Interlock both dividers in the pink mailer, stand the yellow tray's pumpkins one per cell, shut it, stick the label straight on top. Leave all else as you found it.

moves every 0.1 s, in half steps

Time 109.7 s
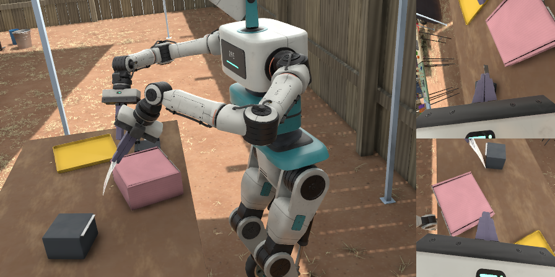C525 R403674624490585448402500519000e438628728 L413662565439578514579559513000e517622516

L524504605502478498500
L526504605502478500500e439498536
L526502603502480500500e432496547
L526502599500480500500
L521504583500482500500
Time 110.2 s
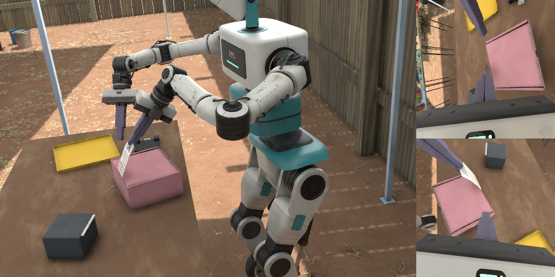C525 R403674624490585448402500519000e438628728 L420663593438578502575559529000e500622528

L516502563500486500500
L509500534
hold
L500502500
hold
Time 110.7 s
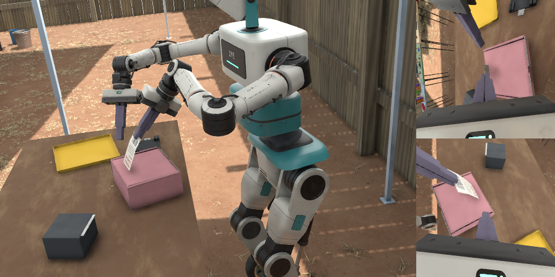C525 R403674624490585448402500519000e438628728 L423663602438578498573559534000e493623535

hold
hold
L502516502
L506532504
L514536507
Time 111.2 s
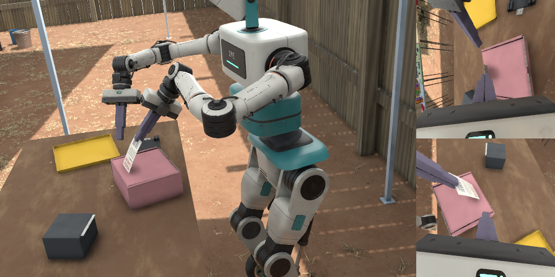C525 R403674624490585448402500519000e438628728 L423667602438578498573559534000e493625535

R502502496 L524530511
R509508480 L529530513
R520514457 L527530513
R530522435 L524534511
R537530421 L520538509
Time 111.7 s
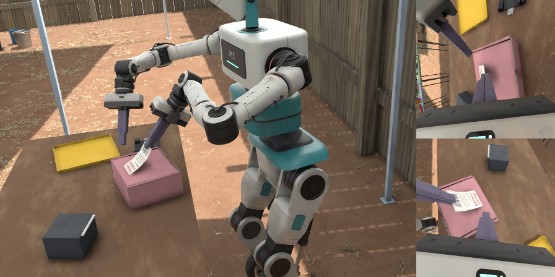C525 R407677615490585448402500519000e436629722 L430675606438578498573559534000e494630535

R539532416e485510433 L516538507
R537530421 L512536506
R528528441 L506522502
R519530463500498500500
R507526484
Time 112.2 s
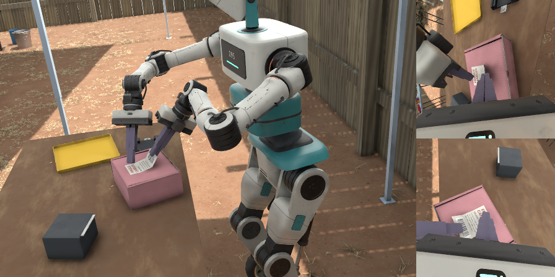C525 R416685597491585448402500518000e434633707 L433682607438578498573559534000e495634536

R502522496
R500516500
R500512500
R500510500
hold
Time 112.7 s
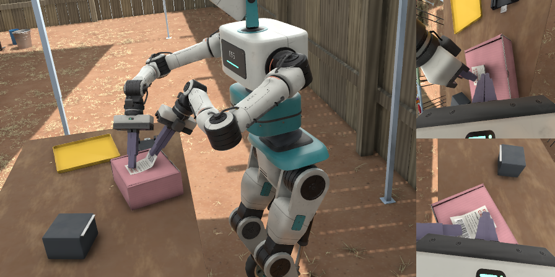C525 R416688597491585448402500518000e435635706 L433682607438578498573559534000e495634536

hold
L500502500502500498514
hold
L500500500500500500500
hold
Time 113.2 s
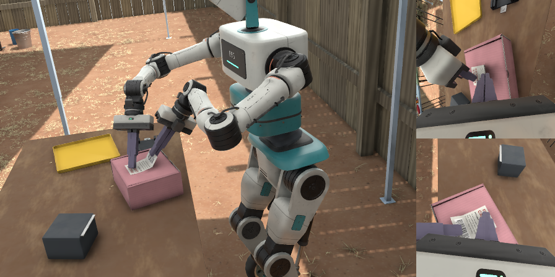C525 R416688597491585448402500518000e435635706 L433682607438578498573559534010e495634536

hold
hold
hold
hold
hold
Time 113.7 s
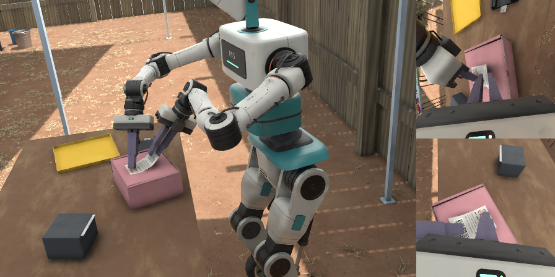C525 R416688597490585448402500518000e435635706 L433682607438578498573559534014e495634536

hold
L496502498
hold
hold
hold
